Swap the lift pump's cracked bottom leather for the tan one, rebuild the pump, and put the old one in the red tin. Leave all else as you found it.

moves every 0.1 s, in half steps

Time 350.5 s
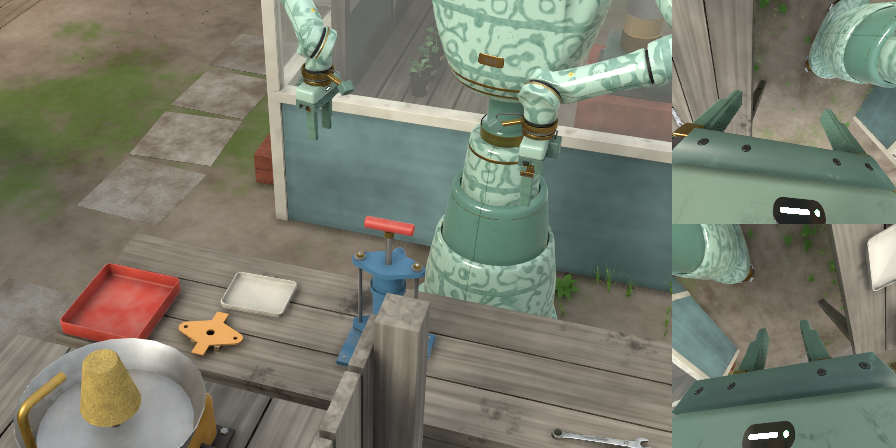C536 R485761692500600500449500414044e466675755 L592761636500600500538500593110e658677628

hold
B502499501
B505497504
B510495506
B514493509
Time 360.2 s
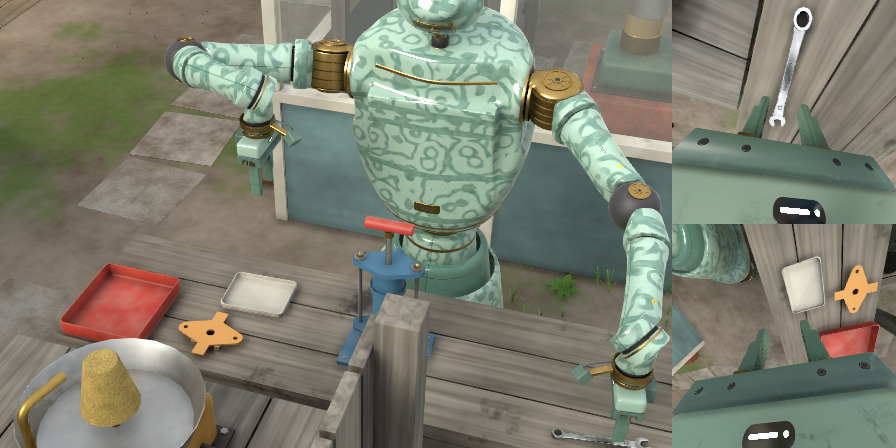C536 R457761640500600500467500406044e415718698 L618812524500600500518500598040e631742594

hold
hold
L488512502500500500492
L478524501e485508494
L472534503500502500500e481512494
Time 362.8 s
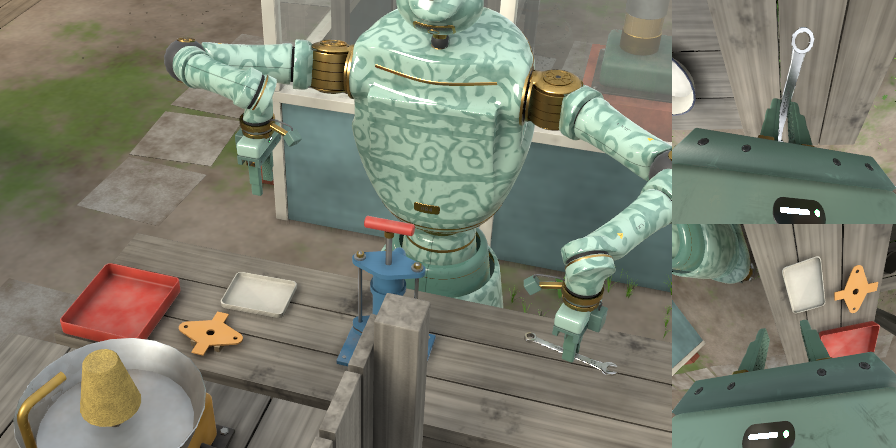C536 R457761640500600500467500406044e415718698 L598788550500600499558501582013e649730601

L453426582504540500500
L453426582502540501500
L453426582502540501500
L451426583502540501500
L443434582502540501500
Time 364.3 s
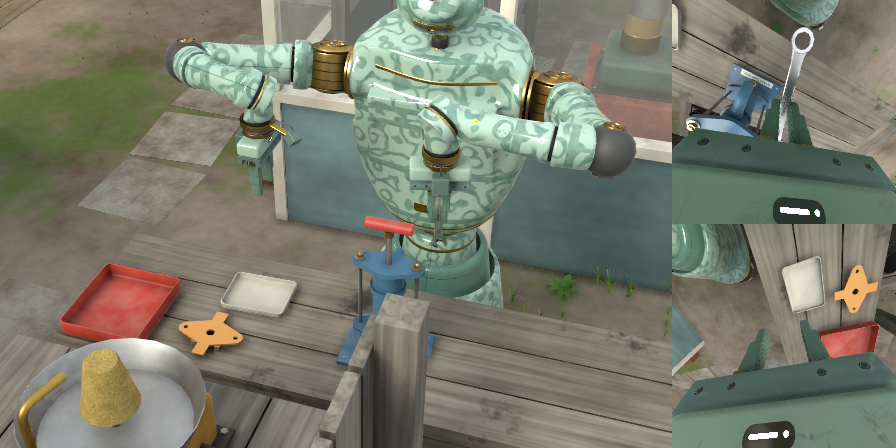C536 R457761640500600500467500406044e415718698 L540757608500600500599499489013e613709590

L395494555502542501500
L392498527501544503500
L391500496501544503500
L397502466501542503500
L410504450499536502500
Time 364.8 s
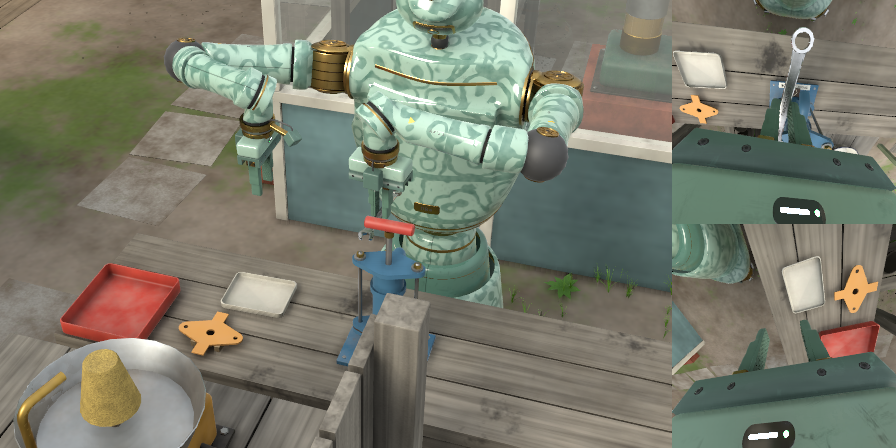C536 R457761640500600500467500406044e415718698 L513757609501600501588500453013e585713592

L437508455498526504500
L464512471498516504500
L486508487
hold
hold
L500500500
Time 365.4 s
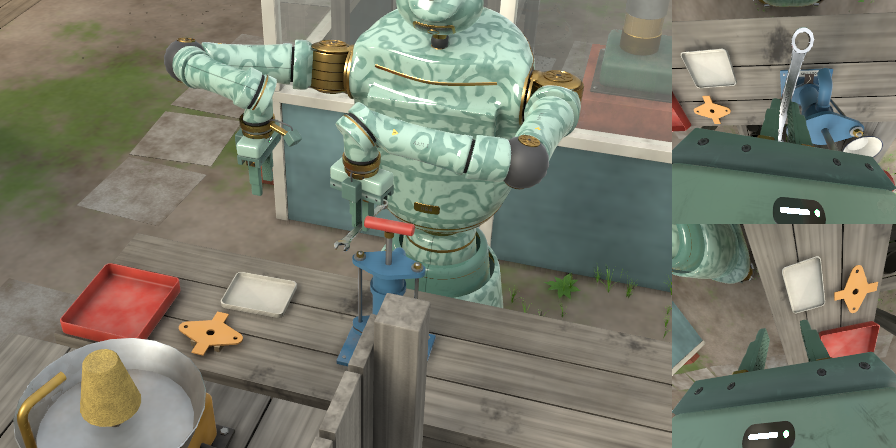C536 R457761640500600500467500406044e415718698 L507759604500600500583500444013e577717594

L502500501
L509500504
L521500507
L535500511
L542500514
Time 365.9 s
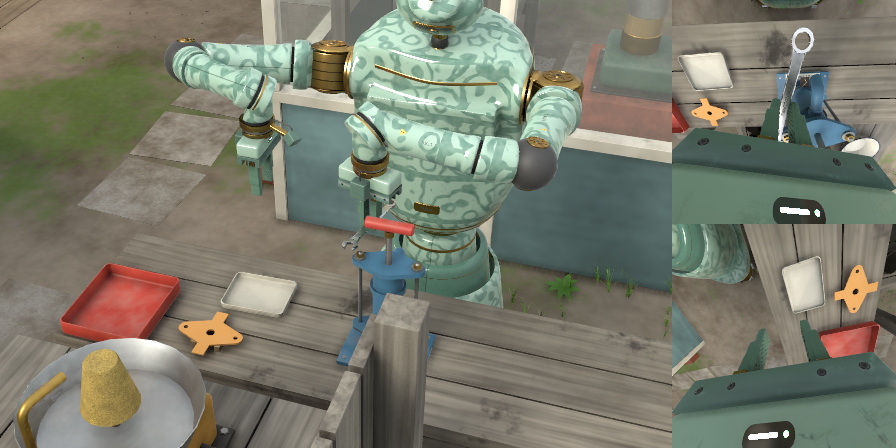C536 R457761640500600500467500406044e415718698 L511760605499600500583501444013e581717593

L537502514
L528502510
L515506506
L506510502
L501512503
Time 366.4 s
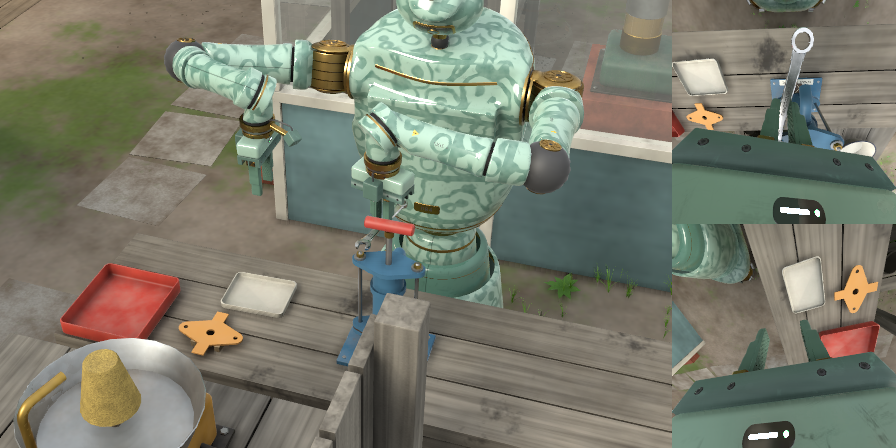C536 R457761640500600500467500406044e415718698 L516762607500600500583500444013e586718591

L500512500
L498508495
L496502489
L497498492
L496500489
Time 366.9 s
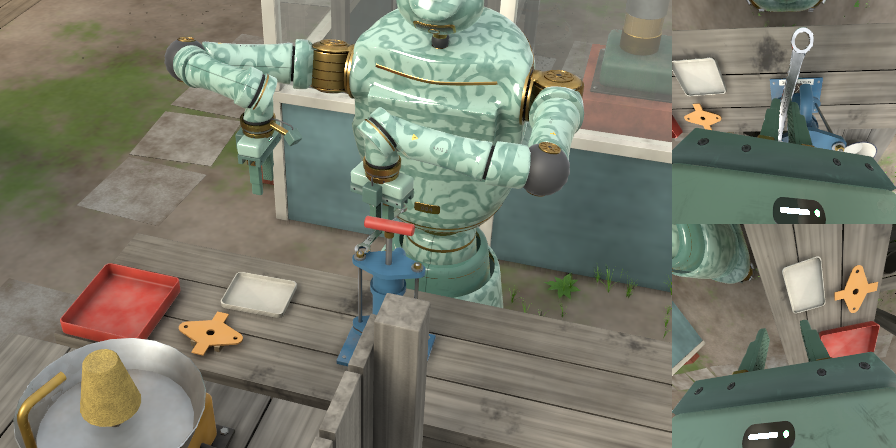C536 R457761640500600500467500406044e415718698 L516763606500600500583500444013e586720591

L497500492
L501498498
hold
L501498498
hold
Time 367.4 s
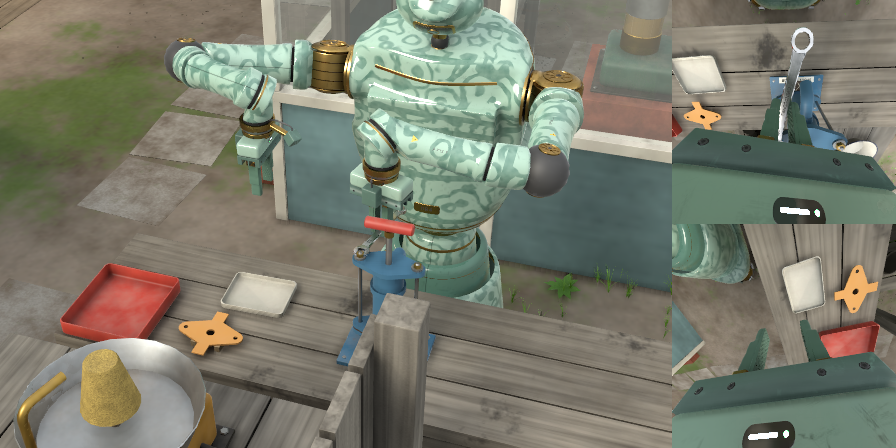C536 R457761640500600500467500406044e415718698 L516763605500600501583501444013e586720591

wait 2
L499498502
hold
L499498497
L499498493
L497500492
L498502495
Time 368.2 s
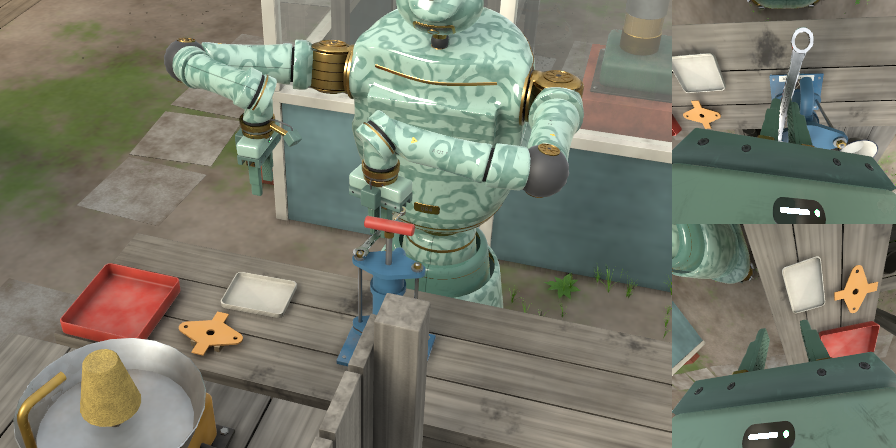C536 R457761640500600500467500406044e415718698 L515763603500600500583500444013e586720591

L496502500500494500500
L490500502500484500500
L485500504498474499500
L482500507498470499500
L477500507500466500500
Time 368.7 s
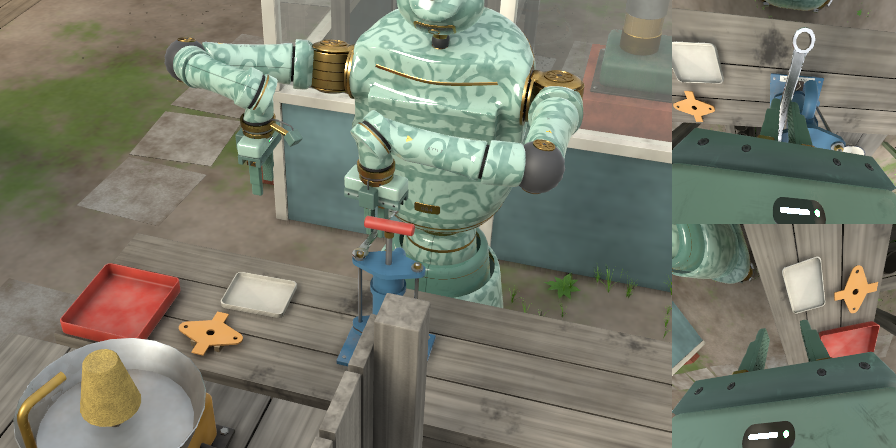C536 R457761640500600500467500406044e415718698 L513763604500600500590500457013e583718592

L475500507499464502500
L474500504499462502500
L474500504499462502500
L473500501499462502500
L474500500499462502500
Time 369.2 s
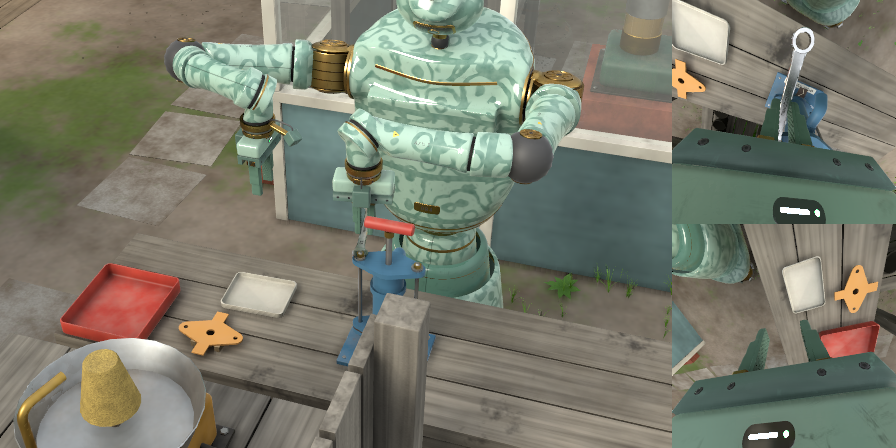C536 R457761640500600500467500406044e415718698 L507763606500600500599500487013e578714594

L475500498500460500500
L476500496500460500500
L476500496497462501500
L476500494497462501500
L477498492500462500500
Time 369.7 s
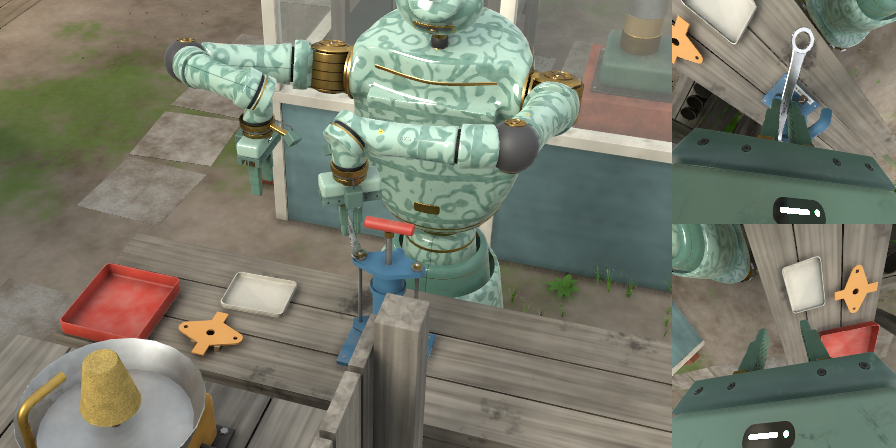C536 R457761640500600500467500406044e415718698 L501764605500600500597500522013e572711598

L478498490500464500500
L481498489499464502500
L481498489497466501500
L483498488498466499500
L483498488498468499500
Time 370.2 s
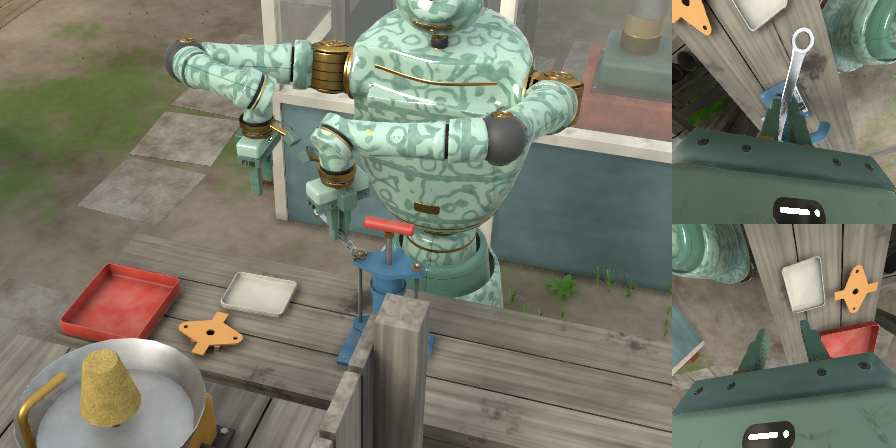C536 R457761640500600500467500406044e415718698 L495763603500600500585499552013e567709601

L486498487499470502500
L488498488499472502500
L492498492498482499500
L499498497498498499500
L500498504499506502500
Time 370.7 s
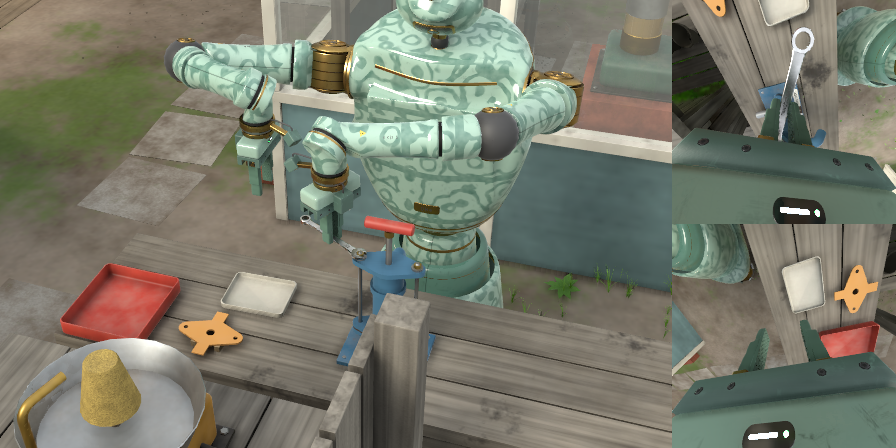C536 R457761640500600500467500406044e415718698 L492763601500600500574500567013e565708603

L494496508
L486492511500502500500
L483482514
L486474511
L493472506
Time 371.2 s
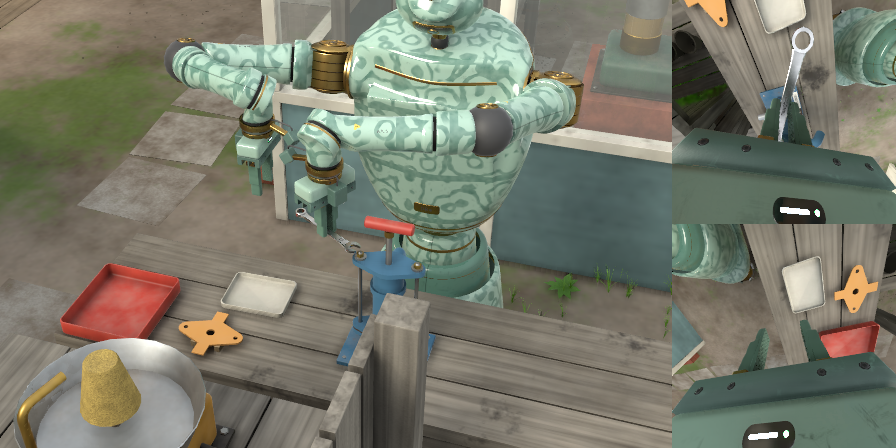C536 R457761640500600500467500406044e415718698 L489760603500600500575500566013e562707605

L497480503
L499490502
hold
hold
hold
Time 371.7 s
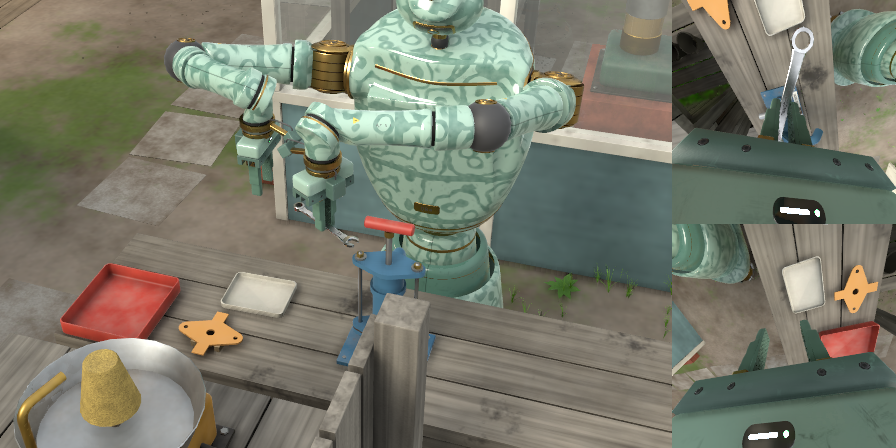C536 R457761640500600500467500406044e415718698 L489758603500600500576500566013e561706606

L515498511500510500500
L532496523500524500500
L556494542500544500500
L576494555503562499500
L597494553503572499500
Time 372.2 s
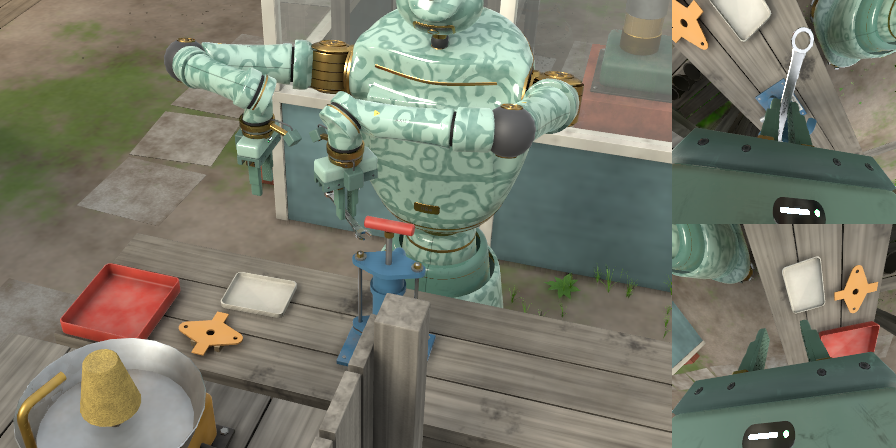C536 R457761640500600500467500406044e415718698 L502757612499600500594501535013e571705600

L608496543501578498500
L616498524501578498500
L617498507501580498500
L616498485503580499500
L611500465503580499500
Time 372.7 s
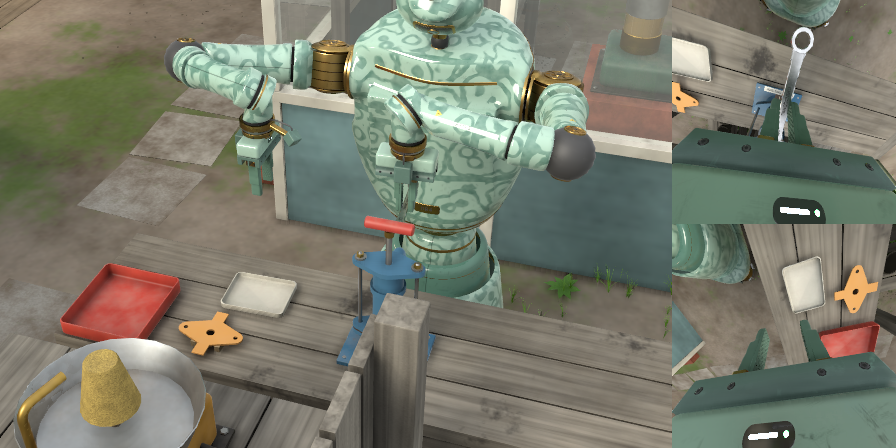C536 R457761640500600500467500406044e415718698 L531757614499600500594501466013e596711590

L603500444501578498500
L592500429501578498500
L575500413501580498500
L557500400500580500500
L532502392500580500500e531526503
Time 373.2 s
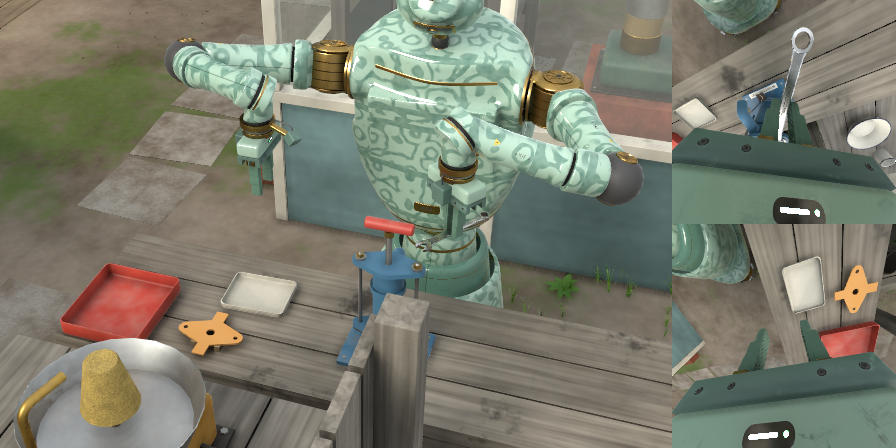C536 R457761640500600500467500406044e415718698 L550757593499600501550501413013e618723589

L508502388500580500500e503510499
L484502392497576501500e474508495
L469502406497568501500e455508493
L472506433497548501500e459510495
L482510462497528501500
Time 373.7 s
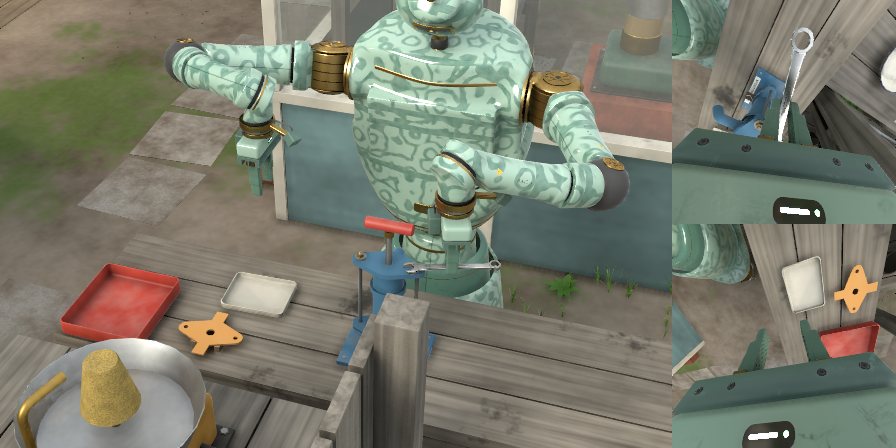C536 R457761640500600500467500406044e415718698 L546758570500600500497500400013e612726588

L492508483
L498504495500504500500
hold
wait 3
L501496503
hold
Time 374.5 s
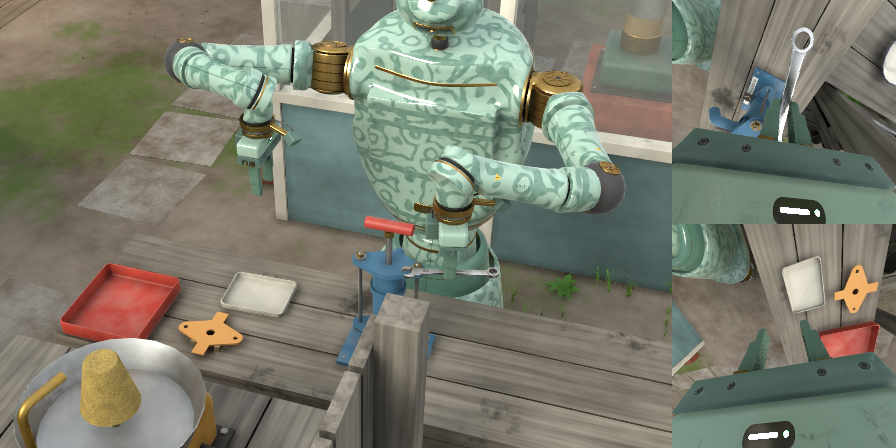C536 R457761640500600500467500406044e415718698 L545759569500600500493500400013e611727588

hold
hold
L510500513
L520500524500498500500
L532500536500496500500
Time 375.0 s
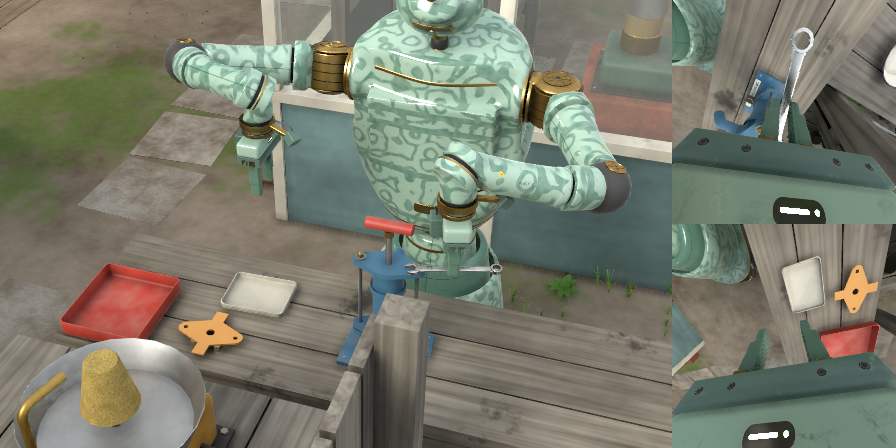C536 R457761640500600500467500406044e415718698 L548759572500600500494500400013e613727588

L538500543
L535502539500498500500
L528502530
L516506518
L506510507
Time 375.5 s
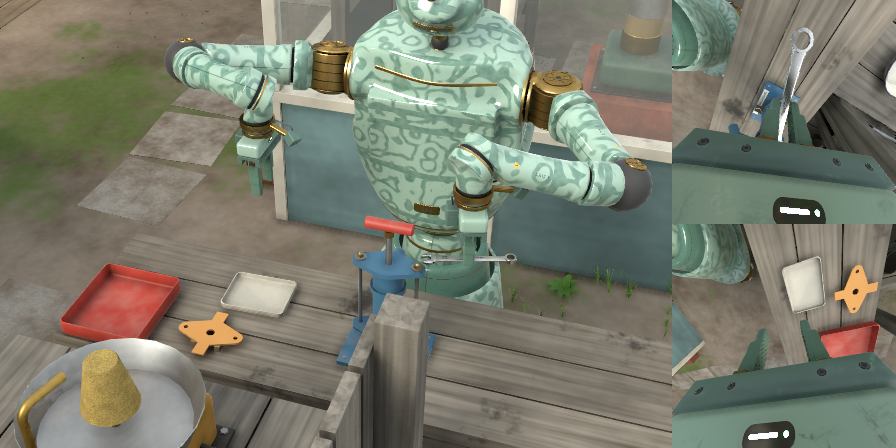C536 R457761640500600500467500406044e415718698 L554761579500600500495500400013e623727590

L499512502
L499512502
L493508501
L489504500
L489500500
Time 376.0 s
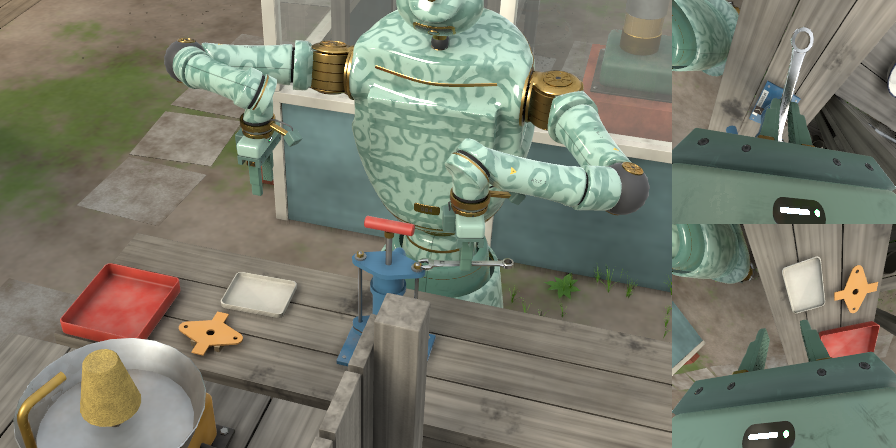C536 R457761640500600500467500406044e415718698 L553763579500600500495500400013e622729589

L491498500
L492498499
L493498497
hold
L496498500
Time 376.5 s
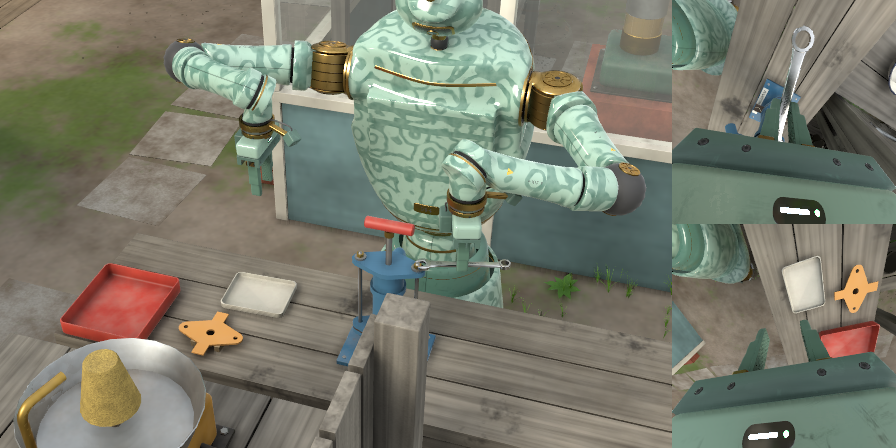C536 R457761640500600500467500406044e415718698 L552763579500600500495500400013e620729589

L499498502500498500500
hold
hold
L496498500
L492498499
L490500498
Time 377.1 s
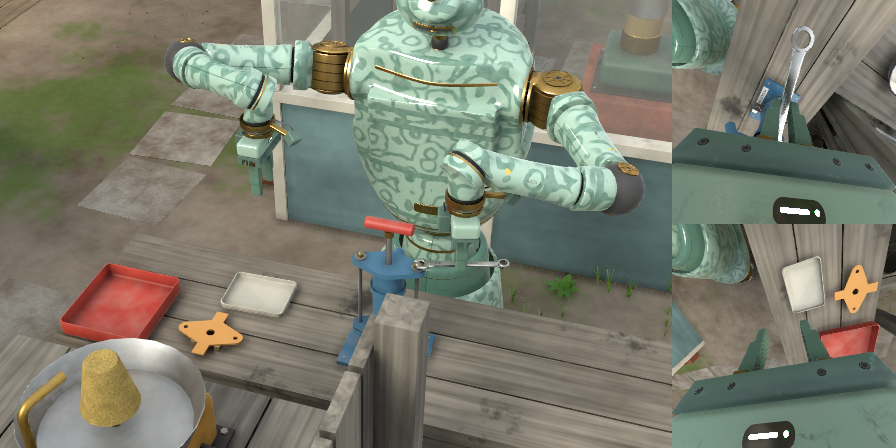C536 R457761640500600500467500406044e415718698 L551763579500600500496500400013e619729589

L494500499500498500500
L499500508500488500500
L500500515499478502500
L498498519500472500500
L499498523500468500500
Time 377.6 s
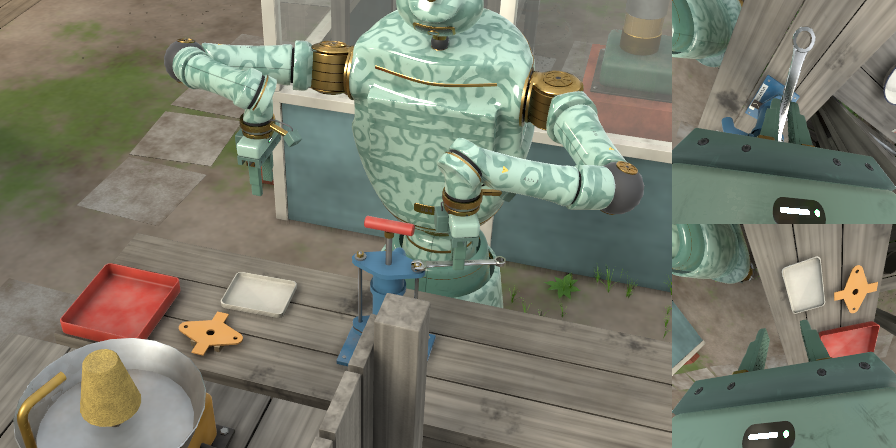C536 R457761640500600500467500406044e415718698 L550763580500600499507499400013e619728589

L496498524502464501500
L495498526502462501500
L493498525502462501500
L491498525500462500500
L490498524500462500500
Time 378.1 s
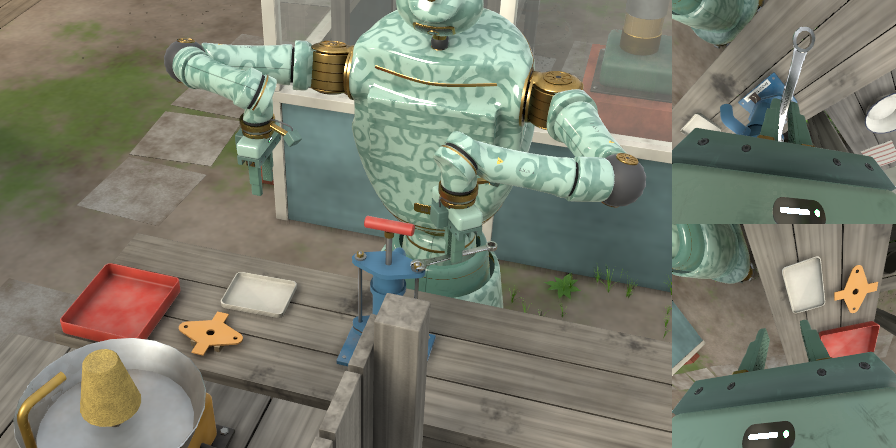C536 R457761640500600500467500406044e415718698 L548763586500600500538500407013e619724589

L488498523500462500500
L489498521502462501500
L487498520502462501500
L485498520500462500500
L484498517500462500500
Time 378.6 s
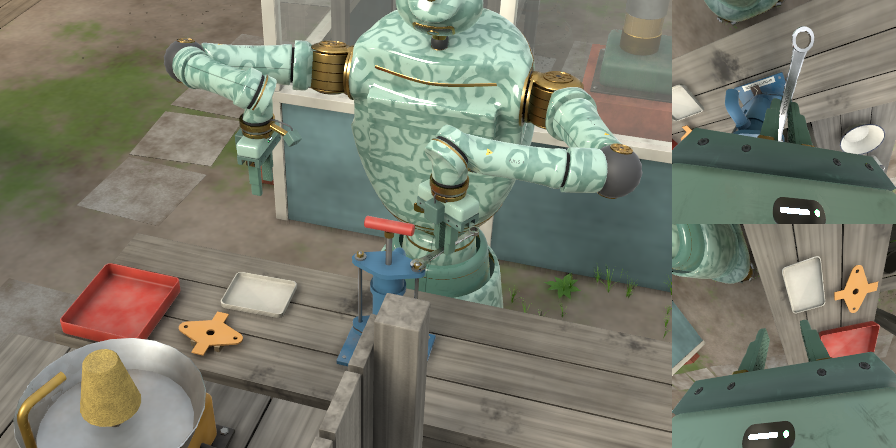C536 R457761640500600500467500406044e415718698 L545763591500600500567500426013e616719589

L482498516500462500500
L483498514500464500500
L482498512500466500500
L483498510500466500500
L483498510500466500500
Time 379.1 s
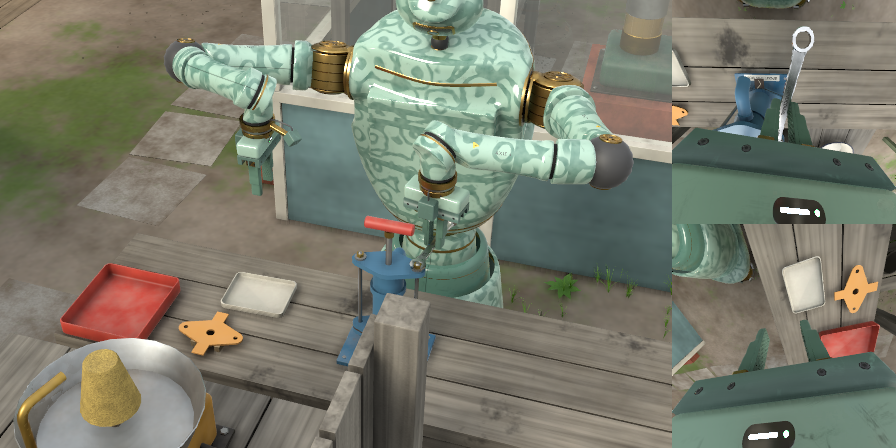C536 R457761640500600500467500406044e415718698 L540763595500600500587500451013e612714589

L483500508500468500500
L484500506500470500500
L487500505500476500500
L495498502
L504498502500502500500
